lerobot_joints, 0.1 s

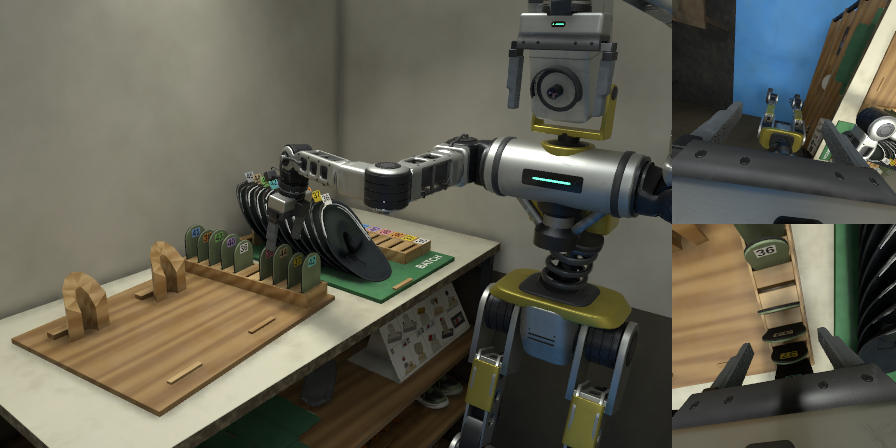R joints 89 -3 89 109 95 80 -23, 295 -553 151, 2 -21 -98, -99 -12 0, 90. L joints 156 6 -130 55 157 -111 37, 395 85 531, 0 0 -100, 0 -100 0, 110. Torso joints 458. Base. Camera 1246 375 628, -74 -60 -31, -63 78 1
{"right_j1.pos": 88.9, "right_j2.pos": -2.9, "right_j3.pos": 88.7, "right_j4.pos": 108.5, "right_j5.pos": 95.2, "right_j6.pos": 80.5, "right_j7.pos": -22.6, "right_grip.pos": 82, "left_j1.pos": 156.2, "left_j2.pos": 5.9, "left_j3.pos": -130.4, "left_j4.pos": 55.5, "left_j5.pos": 156.9, "left_j6.pos": -111.0, "left_j7.pos": 37.5, "left_grip.pos": 100, "t1.pos": 458.4, "forward.pos": 0.0, "left.pos": 0.0, "turn_left.pos": 0.0}

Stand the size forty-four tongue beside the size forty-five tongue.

{"right_j1.pos": 86.5, "right_j2.pos": -2.3, "right_j3.pos": 91.6, "right_j4.pos": 107.7, "right_j5.pos": 98.5, "right_j6.pos": 78.3, "right_j7.pos": -22.6, "right_grip.pos": 82, "left_j1.pos": 156.3, "left_j2.pos": 5.9, "left_j3.pos": -130.4, "left_j4.pos": 55.6, "left_j5.pos": 156.9, "left_j6.pos": -111.0, "left_j7.pos": 37.5, "left_grip.pos": 100, "t1.pos": 458.4, "forward.pos": 0.1, "left.pos": 0.0, "turn_left.pos": 0.0}
